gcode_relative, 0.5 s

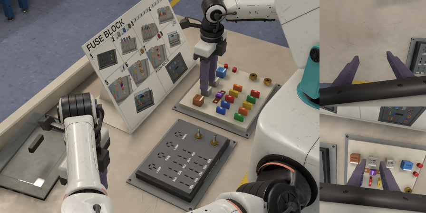R 486 -265 49, 0 0 -100, 12 -99 0, 40. L 391 334 146, 0 -1 -100, 32 -95 0, 80. Base. Camera -100 726 953, 46 -59 -66, -79 -62 0

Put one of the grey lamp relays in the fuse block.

T1 G91 G1 X0.8 Y0.6 Z-26.0
